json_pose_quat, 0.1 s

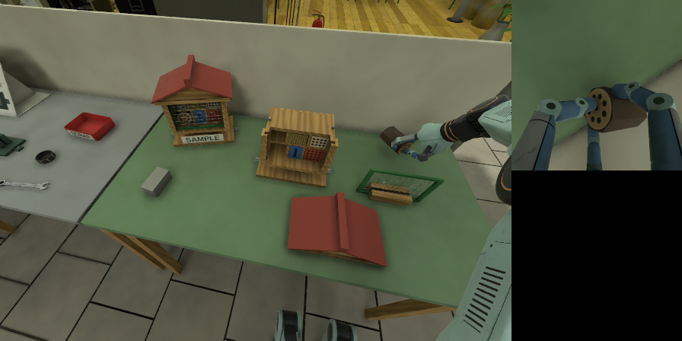R 661 -189 70, 42 23 -88, 76 45 47, 36, tips 0 -9 141, 32 13 145, -33 13 145. Base. Camera 55 224 600, 61 12 -79, 19 -98 0
{"arm": {"position": [0.661, -0.189, 0.070], "rotation": [0.128, 0.483, 0.841, 0.209], "gripper": 0.036, "thumb": [0.000, -0.009, 0.141], "index": [0.032, 0.013, 0.145], "middle": [-0.033, 0.013, 0.145]}, "base": [0.000, 0.000, 0.000]}

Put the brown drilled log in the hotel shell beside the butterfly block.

{"arm": {"position": [0.661, -0.188, 0.070], "rotation": [0.128, 0.482, 0.841, 0.210], "gripper": 0.022, "thumb": [0.000, -0.010, 0.142], "index": [-0.008, 0.009, 0.127], "middle": [0.007, 0.008, 0.127]}}
